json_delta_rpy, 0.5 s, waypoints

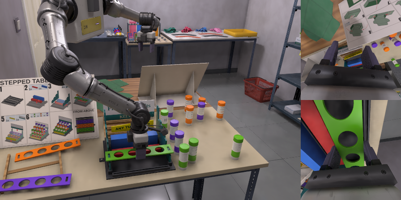R 485 -410 77, -1 0 -100, 48 -88 -1, 58. L 329 188 349, 0 0 -100, 99 -13 0, 60. Base. Camera 752 -1194 695, -25 87 -42, 96 28 2

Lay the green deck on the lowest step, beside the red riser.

{"right": {"position": {"x": 0.3, "y": -0.2, "z": -11.2}, "rotation": {"roll": 0.1, "pitch": -0.1, "yaw": -0.1}, "grip": 0.51}, "left": {"position": {"x": -0.1, "y": -0.3, "z": 0.0}}, "base": {"forward": 0.0, "left": -0.1, "turn_left": 0.0}}
